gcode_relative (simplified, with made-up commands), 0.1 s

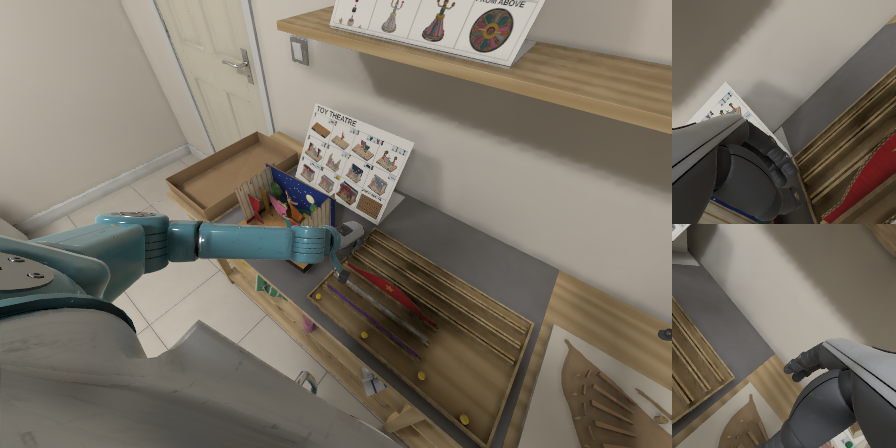R 395 -339 1074, 0 0 -100, 100 0 0, 96, tips 15 -12 123, 21 106 124, 4 106 125. L 488 192 896, 21 -3 -98, -96 19 -21, 13, tips 15 -33 125, 21 -61 125, 4 -61 125. Base. Head 28 49. Camera 102 37 1481, 58 31 -76, 47 -88 0

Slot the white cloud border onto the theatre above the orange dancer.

T2 G91 G1 X-9.3 Y-17.7 Z-11.3 A-0.3 B-0.4 C-0.2 S13.1
